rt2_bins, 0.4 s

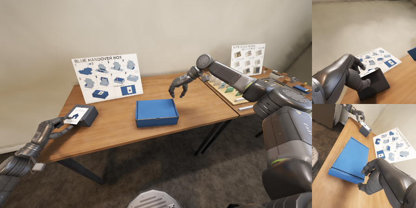R 558 -268 938, 0 0 -100, 30 95 0, 29, tips 15 25 125, 21 69 125, 4 69 125, -13 70 122, -28 72 109. L 537 329 879, 72 -53 -45, -44 16 -88, 19, tips 15 -23 124, 15 -70 125, 6 -44 75, -10 -40 66, -22 -39 60. Base. Head -14 39. Camera 120 -20 1332, 70 -19 -69, -24 -97 2

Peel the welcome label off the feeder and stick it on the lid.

0 128 128 128 128 128 128 177 128 128 128 128 128 128 128 128 128 128 128 128 128 128 128 131 127 128 128 128 128 227 128 124 128 128 132 128 128 128 128 128 128 128 128 128 128 128 128 128 128 128
